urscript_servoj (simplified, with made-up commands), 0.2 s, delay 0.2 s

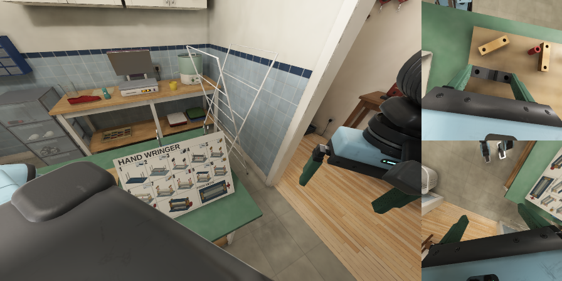R joints 102 29 -62 116 -76 115 -90, 346 -116 1193, 0 0 -100, 0 100 0, 110. L joints 83 114 -118 117 -80 69 -140, 54 492 876, -35 -36 -86, -72 69 0, 82. Torso joints 505. Base. Head 27 40. Camera 106 39 1440, 68 35 -64, 45 -89 0
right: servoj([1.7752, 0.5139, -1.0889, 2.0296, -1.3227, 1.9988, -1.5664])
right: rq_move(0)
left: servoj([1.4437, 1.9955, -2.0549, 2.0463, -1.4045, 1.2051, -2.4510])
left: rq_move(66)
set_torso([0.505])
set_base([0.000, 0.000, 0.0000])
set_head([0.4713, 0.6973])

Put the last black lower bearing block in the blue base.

right: servoj([1.7751, 0.5149, -1.0885, 2.0306, -1.3223, 1.9987, -1.5664])
left: servoj([1.4346, 2.0280, -2.0062, 2.0743, -1.3972, 1.2456, -2.4460])
left: rq_move(93)
set_base([0.000, 0.000, 0.0001])
